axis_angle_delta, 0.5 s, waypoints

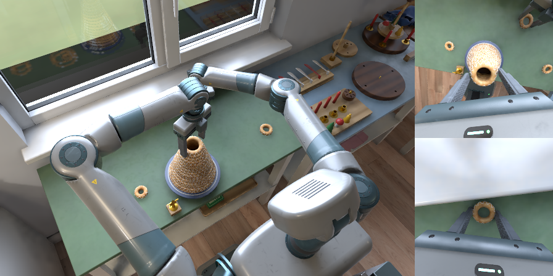R 760 -174 15, 0 0 -100, -26 -97 0, 67. L 512 1 244, 0 0 -100, 34 -94 0, 87. Base. Camera 31 286 1131, 45 -32 -83, -53 -85 4

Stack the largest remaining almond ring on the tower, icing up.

right position: -1.8 1.3 5.3; gripper: 6.4
left position: 1.7 1.3 3.3; rotation: 0.55 0.83 -0.05 0.1; gripper: 8.4
base: 0.0 0.0 0.0
